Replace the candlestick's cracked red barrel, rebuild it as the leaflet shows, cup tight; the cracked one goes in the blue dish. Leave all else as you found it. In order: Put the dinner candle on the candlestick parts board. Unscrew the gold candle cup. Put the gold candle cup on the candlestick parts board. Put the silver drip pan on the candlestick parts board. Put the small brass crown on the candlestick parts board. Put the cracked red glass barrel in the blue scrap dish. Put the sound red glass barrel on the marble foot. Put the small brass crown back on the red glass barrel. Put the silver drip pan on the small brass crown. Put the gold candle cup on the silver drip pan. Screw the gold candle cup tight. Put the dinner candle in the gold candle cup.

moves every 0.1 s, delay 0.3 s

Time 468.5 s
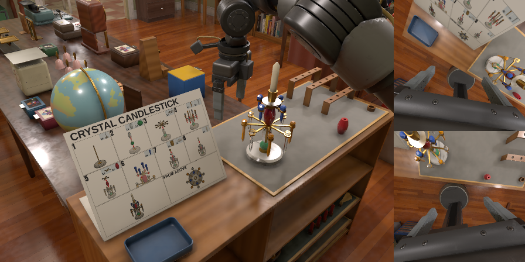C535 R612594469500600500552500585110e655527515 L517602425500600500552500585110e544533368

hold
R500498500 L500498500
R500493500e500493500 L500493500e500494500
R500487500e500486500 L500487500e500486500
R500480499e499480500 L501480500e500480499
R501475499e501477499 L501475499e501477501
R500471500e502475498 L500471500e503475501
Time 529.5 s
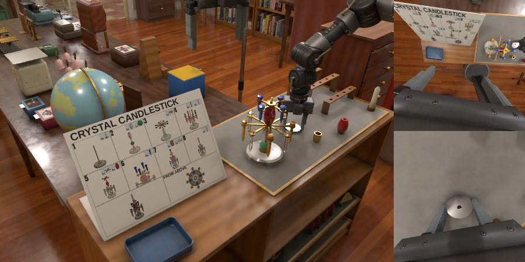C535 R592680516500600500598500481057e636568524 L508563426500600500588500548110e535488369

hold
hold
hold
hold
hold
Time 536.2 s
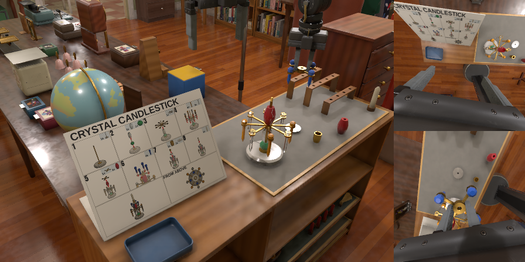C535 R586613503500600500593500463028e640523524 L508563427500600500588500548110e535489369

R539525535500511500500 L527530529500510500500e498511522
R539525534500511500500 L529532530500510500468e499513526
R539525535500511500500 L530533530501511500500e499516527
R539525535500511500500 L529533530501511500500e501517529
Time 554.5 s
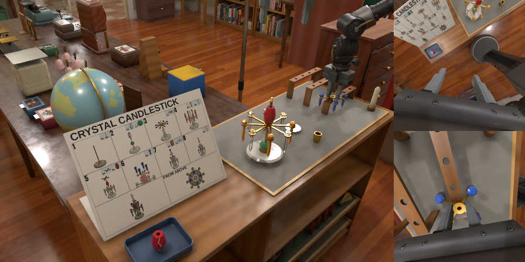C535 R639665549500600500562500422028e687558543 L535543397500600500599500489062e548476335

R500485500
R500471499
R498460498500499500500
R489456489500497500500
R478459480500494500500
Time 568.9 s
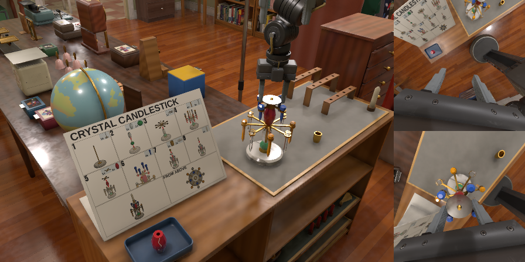C535 R556627476500600500599500489057e610533496 L535543397500600500599500489062e548476335

hold
hold
R500499500
R500493500
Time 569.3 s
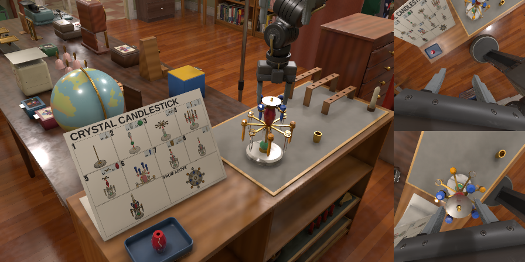C535 R556628476500600500599500489077e610534496 L535543397500600500599500489062e548476335

R500486500
R501474501
R506468502500500500470
R522474509
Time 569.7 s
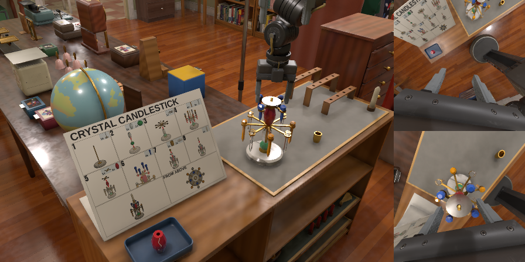C535 R556627476500600500599500489078e610533496 L535543397500600500599500489062e548476335

R541489516500501499500
R551498521500502500500
R553503522500502500500
R552509521500502500500
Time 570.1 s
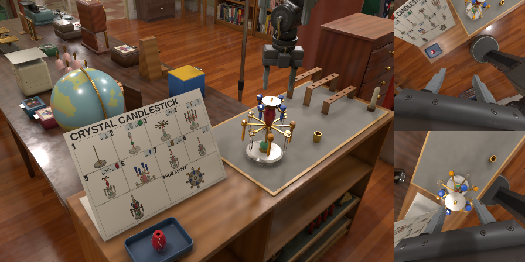C535 R562616478500600500599500489057e614525499 L535543397501600500599500489062e548476335

R550517519499502499500
R545528516499503499500
R537537514500503499500
R530546512
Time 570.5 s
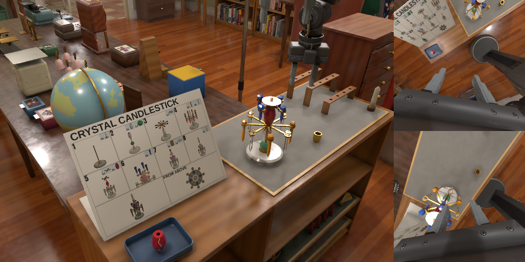C535 R583619487499600500599501486048e629524515 L535543397500600500599500489062e548476335

R524550510500502500500
R521553508500502500500
R520552507500502500500e506538508
R518548506500502500500e506534506 Le501500501
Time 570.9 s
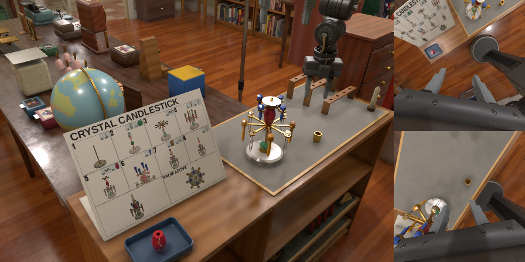C535 R597634492500600500598500483048e638533525 L535543397500600500599500489062e548476335

R516543507500502500500e508531505
R512533505
R508521503500501500500
R504509501
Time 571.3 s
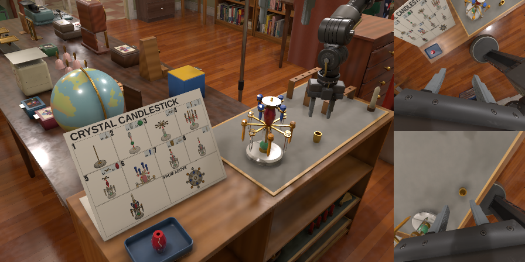C535 R605655495500600500598500480048e641549529 L535543397500600500599500489062e549477335

hold
hold
hold
R500500500
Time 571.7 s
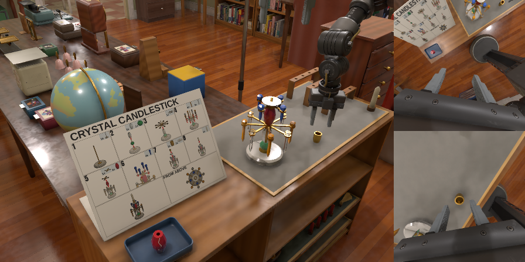C535 R608663496500600500598500478048e643556530 L535543397500600500599500489062e549476335

R500502500
R500506499
R500512498
R499520498
R499526498
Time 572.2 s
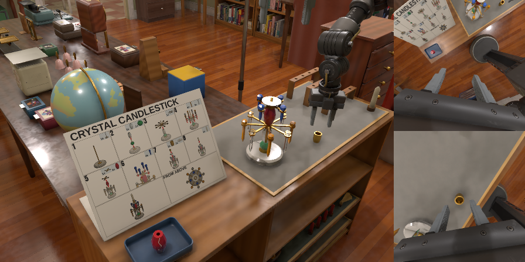C535 R608663496500600500598500478048e643557530 L535543397500600500599500489062e549476335

R500528499
R501524500
R501516500
R499508500
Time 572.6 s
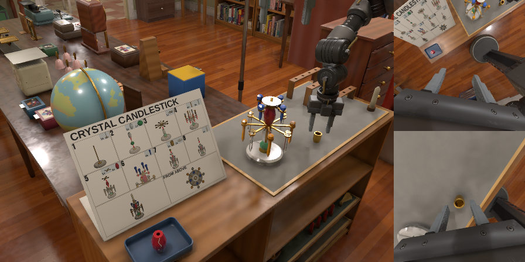C535 R608670495500600500598500478048e641563529 L535543397500600500599500489062e549476335

hold
R500501500
hold
R501500500500500500474
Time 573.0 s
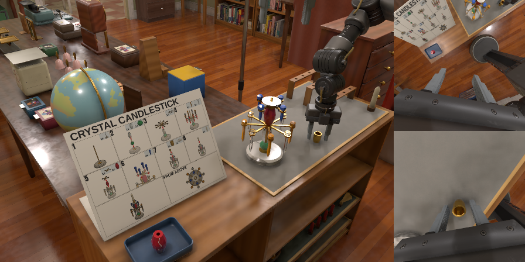C535 R608678495500600500598500479048e641568528 L535543397500600500599500489062e549476335

hold
hold
hold
hold
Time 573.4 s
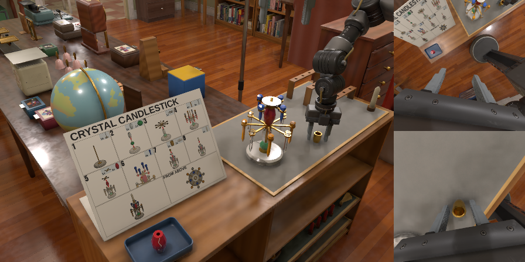C535 R608678495500600500598500479048e641569528 L535543397500600500599500489062e549476335

hold
R500497500
R500491500
R499480500
R498468499500499500500
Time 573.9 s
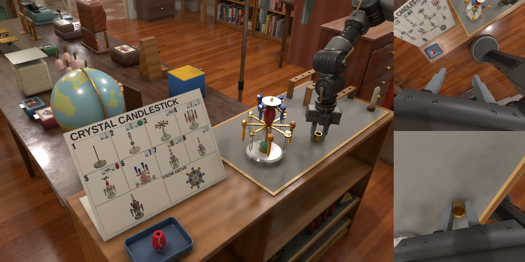C535 R608678495500600500598500479027e641568528 L535543397500600500599500489062e549476335

R495457498500497500500
R491451496500495500500e495461500
R487448495500494500500e492457496 Le499500500
R485449494500493500500
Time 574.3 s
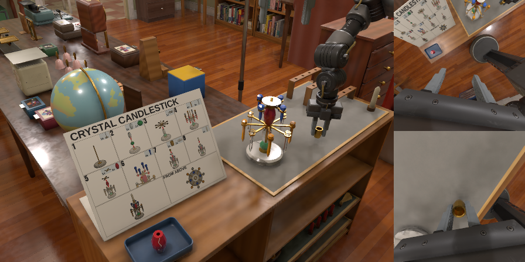C535 R608671495500600500598500479027e642563529 L535543397500600500599500489062e548476335

R484448493500492499500
R484449494500492499500
R483448494500492500500
R482449493500492500500
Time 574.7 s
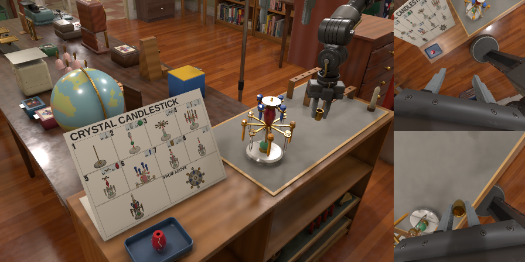C535 R603650493499600500599501487027e640547528 L535543397500600500599500489062e548476335

R478452491500492500500
R471457489500491500500
R463466486500491500500
R456476483500491500500e472482468
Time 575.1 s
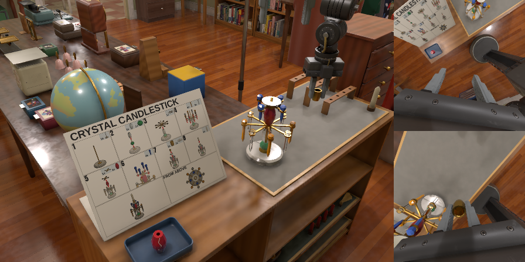C535 R596629491500600500600500498027e638531525 L535543397500600500599500489062e548476335

R452485482500491500500
R450492481500492500500
R451497481500492500500
R456501483500493501500
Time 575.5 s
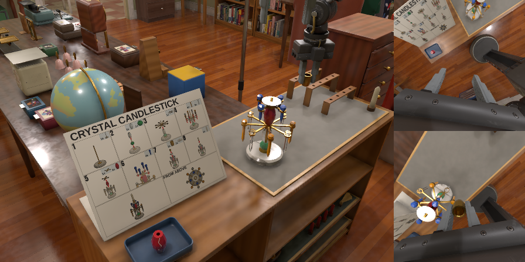C535 R582615485500600500599500511027e630521515 L535543397500600500599500489062e548476335

R466505487500495501500
R478512492500497501500
R489517497
R497517500
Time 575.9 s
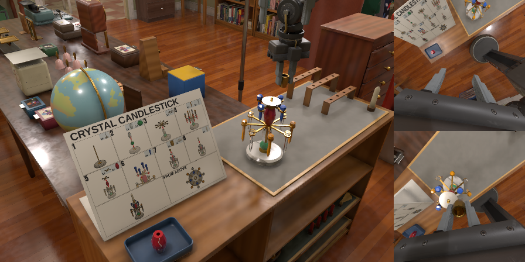C535 R562613478501600500598499522027e616521500 L535543397500600500599500489062e548476335

R500511501
R501505500
hold
hold
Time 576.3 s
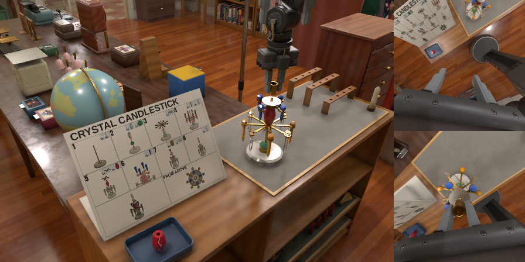C535 R556618476500600500597500524027e611526494 L535543397500600500599500489062e548476335

R500500500
hold
R500502500
R501504500
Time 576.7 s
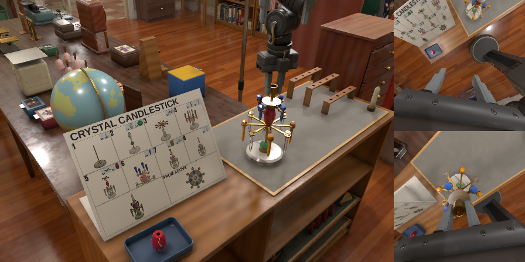C535 R556620476500600500597500524027e611527495 L535543397500600500599500489062e548476335

R501505500
R501505500
R500505500
R500506500
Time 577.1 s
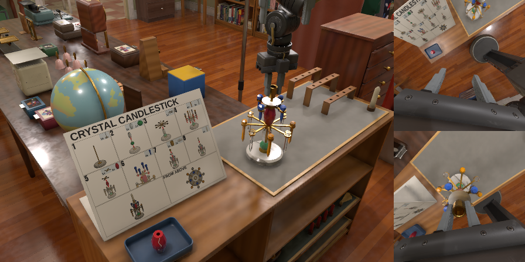C535 R556621476500600500597500524027e611528495 L535543397500600500599500489062e548476335

hold
hold
R499501501501523500500
R499501501501546500500
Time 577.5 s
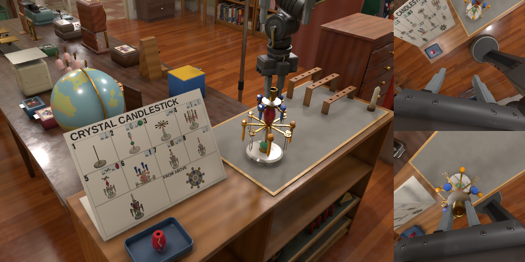C535 R556623476500600499597500524027e610529495 L535543397500600500599500489062e548476335

R500501501500558500500
R500501501500559500500e501507504
R500501501500560500500e500503501
R501501501500560500500e500502501
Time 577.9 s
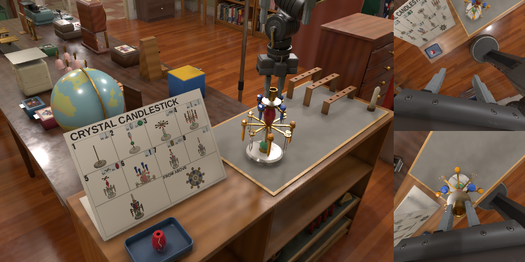C535 R556623476500600500600500495027e610531495 L535543397500600500599500489062e548476335

R501501500500559500500e500502501
R501501500500560500500e500500500
R502501500500560500500e500498499
R502501500500560500500e500500500
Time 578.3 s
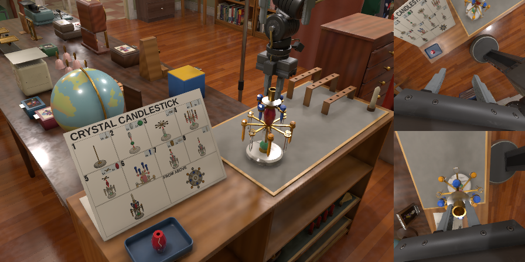C535 R556623476500600500563500423027e610533496 L535543397500600500599500489062e548476335

R502501499500560500500e500503501
R502501499500560500500e500500500
R502501499499560500500e499500499
R502501498499560499500e499502499
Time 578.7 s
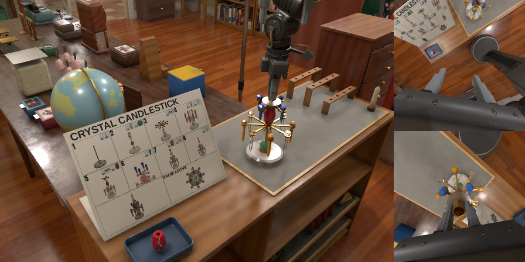C535 R556623476500600500485500401027e610533497 L535543397500600500599500489062e548476335

R501501498499560500500e499503500
R501501498500560500500e499504500
R501501497499559500500e499500499
R500501497499559500500e500498499
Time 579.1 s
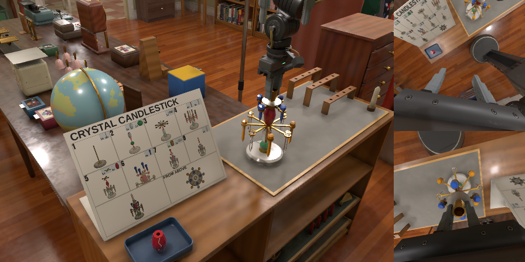C535 R556623477500600500417500445027e611533497 L535543397500600500599500489062e548477335

R500501497499560500500e500500500
R500501497500560500500e500501500
R499501498499560500500e500503501
R499501498499560500500e500501500
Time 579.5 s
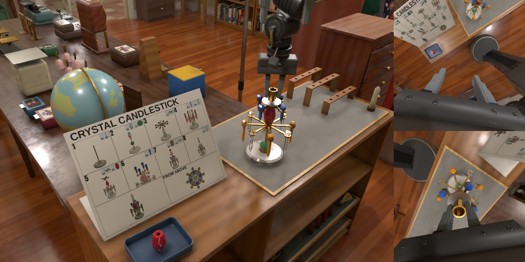C535 R556623477500600500403500524027e611533496 L535543397500600500599500489062e548476335

R499501498500560501500e500500500
R499501498500559500500e499501499
R498501499500559500500e499504500
R498502499500556500515e500504501
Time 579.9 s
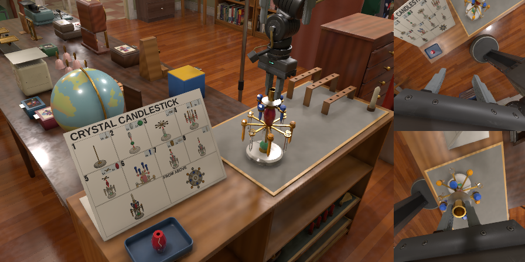C535 R556623476500600500453500589027e610534497 L535543397500600500599500489062e548477335

R498502499500537501509
R498501500500515501500
hold
R499500500500497500500
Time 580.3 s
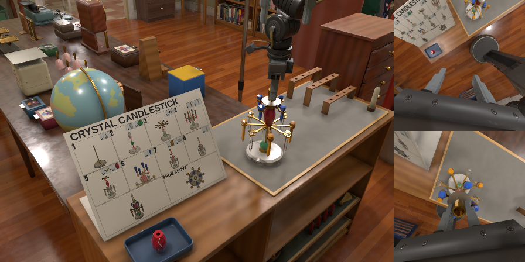C535 R557623476501600500532500595027e610534497 L535543397500600500599500489062e548476335

R500500499500477500500
R501499499500455500500e501487496
R501499500500443500500
R501500500500441500500
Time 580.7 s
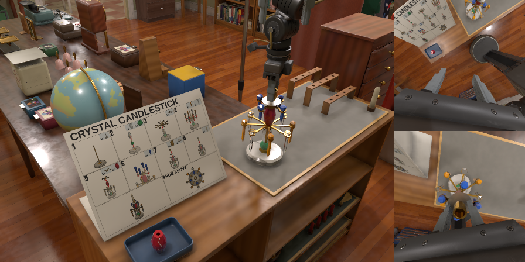C535 R556624476500600500543500590036e610535497 L535543397500600500599500489062e548476335

R500500500500441500500
R500500500500441500500e500483491
R500500500500441500500
R501499500500441500500e500491495
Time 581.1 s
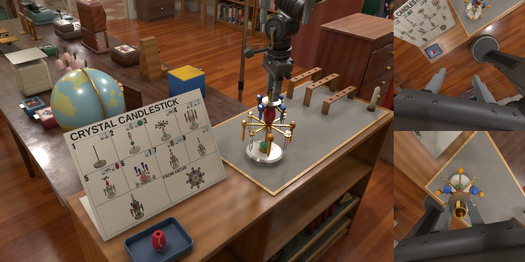C535 R556623476500600500474500597036e610530495 L535543397500600500599500489062e548476335

R501499500500441500500
R500500500500440500500e500498498
R500500501500441500500e500501500
R500500500500441500500e500503502
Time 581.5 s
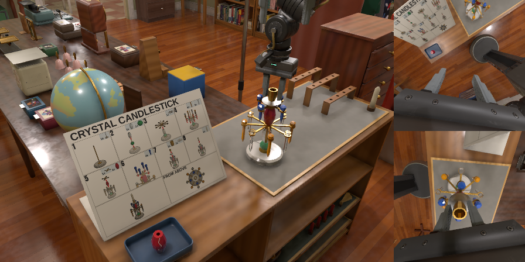C535 R556623476500600500411500546036e610525492 L535543397500600500599500489062e548476335

R500500500500441500500e500500500
R500500500500440500500e499500499
R500500500500441500500e500501501
R500500500500441500500e500501501
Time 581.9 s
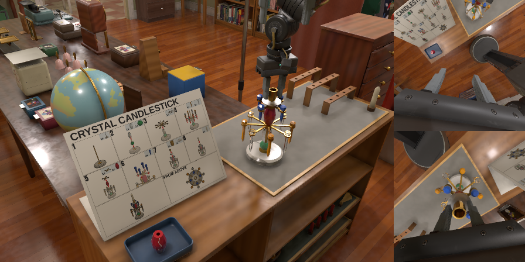C535 R556623476500600500406500465036e610524492 L535543397500600500599500489062e548477335

R501500500500441500500e500499499
R500500500500441500500e500499499
R500500500500441500500e500500500
R500500500500440500500e500500500
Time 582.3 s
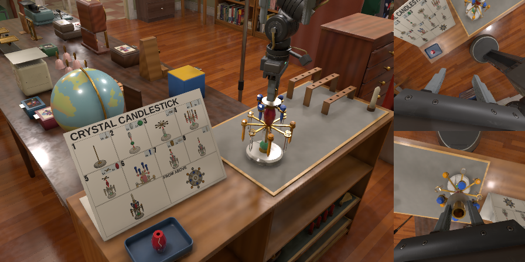C535 R556623476500600500463500407036e610524491 L535543397500600500599500489062e548476335

R501500500500440500500e501498500
R501500500500441500500e501500501
R500500500500441500500e500503502
R500500500500440500500
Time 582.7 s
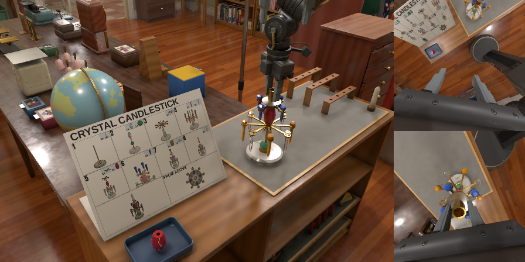C535 R556623476500600500544500410036e610524491 L535543397500600500599500489062e548476335

R500500500500441500500e500498499
R500499500500444500500
R500499500500464500500
R500499500500485500500
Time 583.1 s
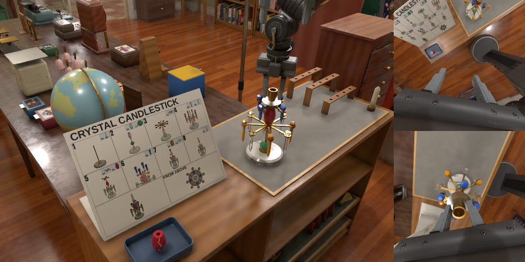C535 R556624476500600500596500472036e610524491 L535543397500600500599500489062e548476335

hold
R500500500500500500486
hold
hold
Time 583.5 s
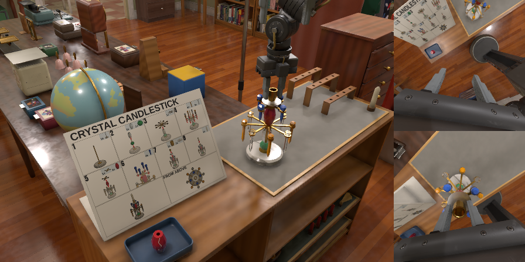C535 R556623476500600500597500525036e610522490 L535543397500600500599500489062e548476335

R500500500
hold
hold
R500500500500523500500
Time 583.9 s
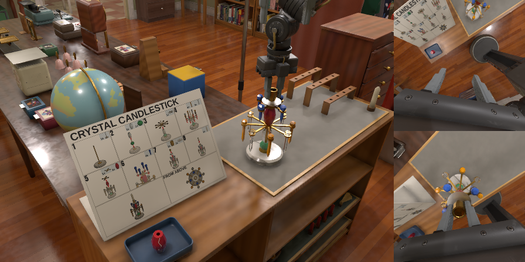C535 R556623476500600500597500525027e610522490 L535543397500600500599500489062e548476335

R500500500500547500500
R500500500500559500500
R500500500500559500500
R500500500500559500500
R500500500500559500500
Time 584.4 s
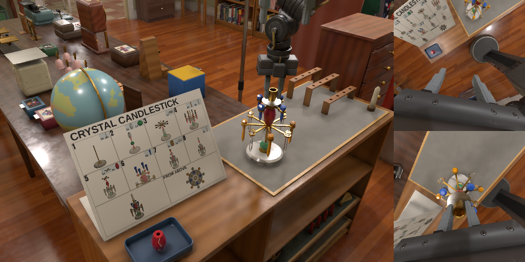C535 R556623476500600500599500484027e610524491 L535543397500600500599500489062e548476335

R501500500500560500500
R501500500500560501500e501512507
R501500500500559501500e501508505
R501500499500559500500e500500500
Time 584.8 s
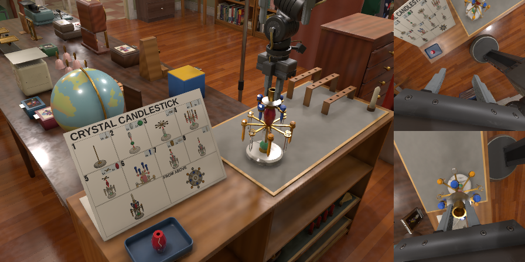C535 R556623476500600500555500416027e610530495 L535543397500600500599500489062e548476335

R501500499500559500500e499501499
R501500499500558500500e500500500
R501500499500559500500e500500500
R501500498500560500500e500501500
